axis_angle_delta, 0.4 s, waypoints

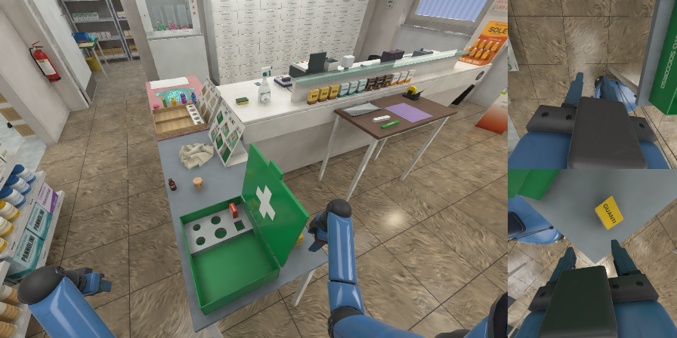R 505 -277 906, 5 19 -98, 97 -23 1, 68. L 365 461 970, 25 5 -97, 17 -99 0, 34. Base. Camera 113 -7 1685, 73 -6 -68, -8 -100 0

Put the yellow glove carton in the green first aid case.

right position: 5.9 4.5 -1.1; rotation: -0.07 0.03 1.00 23.9
left position: 0.0 0.0 0.0
base: 0.0 0.0 0.0
